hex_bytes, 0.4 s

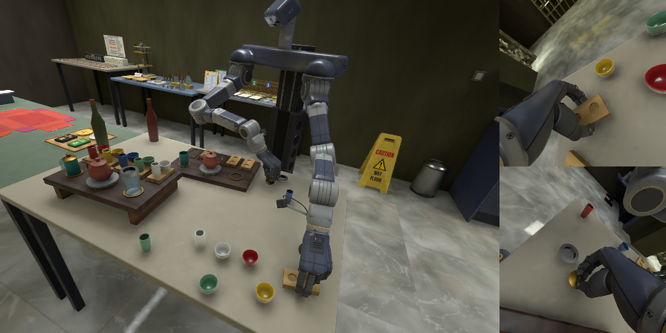R 138 531 850, 0 100 0, 91 0 -40, 4, tips 15 38 124, 24 58 125, 6 56 125, -10 40 63, -21 40 57. L 185 540 370, -1 100 -1, 20 2 98, 45, tips 15 -15 124, 24 -75 125, 7 -75 126, -9 -40 59, -21 -40 54. Base. Camera 560, 4 49 87, 100 -9 0

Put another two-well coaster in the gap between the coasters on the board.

7FE7FA7E4800800800FFF8028128017FF7E87F98017EB7FA8018017CF7FD8037D88048097E7800800800AFB8008008008008008008008008007F47F57ED7F87E97DF800800800
